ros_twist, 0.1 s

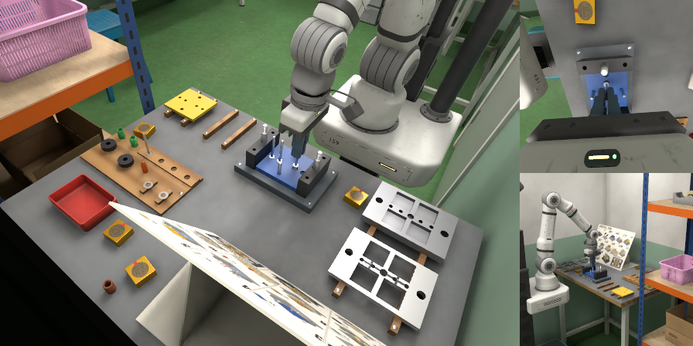R 394 -45 88, 0 0 -100, 100 1 0, 5. Camera 850 153 545, -57 -36 -74, -58 81 6

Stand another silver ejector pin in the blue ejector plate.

twist: {linear: {x: -0.002, y: 0.000, z: -0.015}, angular: {x: 0.00, y: 0.00, z: 0.00}}
gripper: {position: 0.000}
